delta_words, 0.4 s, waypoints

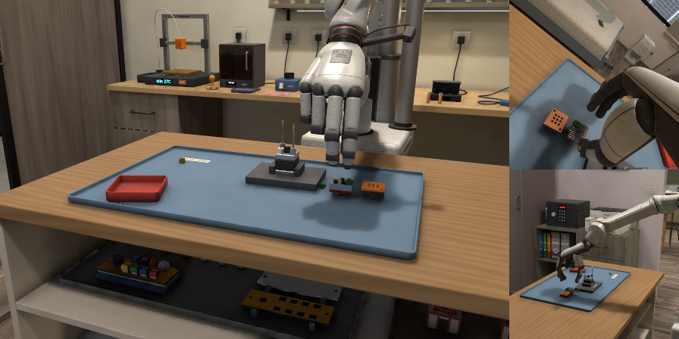R 161 223 806, -1 100 -2, -31 -2 -95, 53, tips 21 29 176, 33 105 178, 9 102 177, -14 57 94, -30 55 84. Base. Camera 312, 0 30 95, 100 -1 0

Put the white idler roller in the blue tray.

R right 0 open 42t501455499i490544499m500460430r500500500l500500500
